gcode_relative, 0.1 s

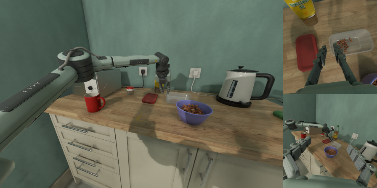R 362 -223 1235, 76 65 -7, 64 -76 -6, 116. L 783 55 992, 57 -11 -82, -5 -99 10, 24. Head 17 20. Camera 157 28 1187, 90 28 -34, 30 -95 0

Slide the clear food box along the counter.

T2 G91 G1 X3.1 Y-1.1 Z-4.6 A0.0 B0.0 C0.0 S24.5
